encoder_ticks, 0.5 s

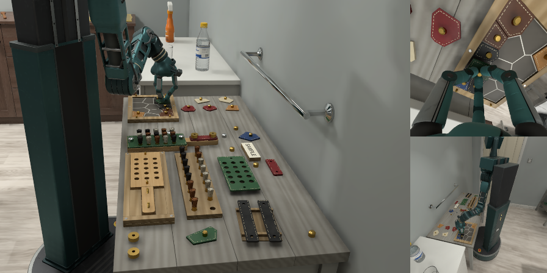R joints -109 11 105 -37 -97 -123, 22 378 42, 1 0 -100, -76 -65 0, 7, tips 0 -10 152, 11 6 152, -12 7 152. Torso joints 621. Base. Camera 821 -853 576, -40 81 -43, 89 46 5
809,2175,3246,1624,941,645,7,0,-10,152,11,6,152,-12,7,152,621,0,0,2048

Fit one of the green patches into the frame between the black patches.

815,2171,3241,1630,956,643,0,0,-5,149,4,2,148,-5,3,148,621,0,0,2048
